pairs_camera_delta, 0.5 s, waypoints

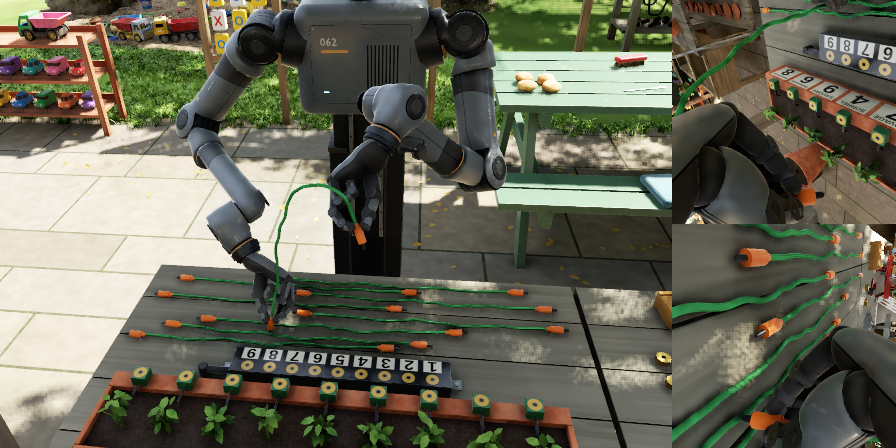R -135 196 1211, -1 98 -18, 99 4 16, 5, tips 16 33 124, 24 55 125, 6 54 125, -13 41 58. L 37 1 938, 5 88 -46, 89 -25 -38, 2, tips 16 -36 123, 24 -53 124, 6 -56 125, -14 -43 56. Base. Camera 879, -4 -83 -56

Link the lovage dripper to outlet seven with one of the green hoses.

R: position x=+30 y=-22 z=-63 rotation rx=-1.1 ry=+8.8 rz=-1.2 grip=-5 thumb thumb_x=+2 thumb_y=+20 thumb_z=-7 index index_x=-1 index_y=-11 index_z=-4 middle middle_x=+0 middle_y=-10 middle_z=-5 ring ring_x=+0 ring_y=+0 ring_z=+0 | L: position x=-19 y=+116 z=+13 rotation rx=+11.4 ry=-1.2 rz=+7.9 grip=-2 thumb thumb_x=+4 thumb_y=-26 thumb_z=-11 index index_x=-1 index_y=+11 index_z=-5 middle middle_x=+0 middle_y=+14 middle_z=-7 ring ring_x=+0 ring_y=+0 ring_z=+0 | base forward=+0 left=+0 turn_left=+0.0
